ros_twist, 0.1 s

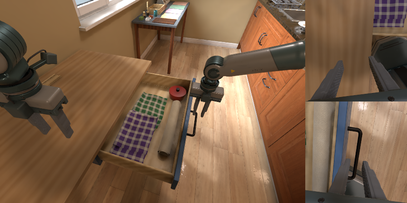R 558 -278 834, 0 0 -100, -39 -92 0, 28. L 389 249 1019, 3 8 -100, -22 -97 -9, 60. Base. Head -6 46. Camera 135 -8 1379, 69 -7 -72, -10 -100 0

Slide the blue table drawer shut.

right_twist: {linear: {x: -0.001, y: -0.005, z: -0.066}, angular: {x: 0.00, y: 0.00, z: 0.00}}
right_gripper: {position: 0.028}
left_twist: {linear: {x: 0.000, y: 0.000, z: 0.000}, angular: {x: 0.00, y: 0.00, z: 0.00}}
left_gripper: {position: 0.060}
cmd_vel: {linear: {x: 0.000, y: 0.000}, angular: {z: 0.00}}
head: {pan: 0.00, tilt: 0.00}
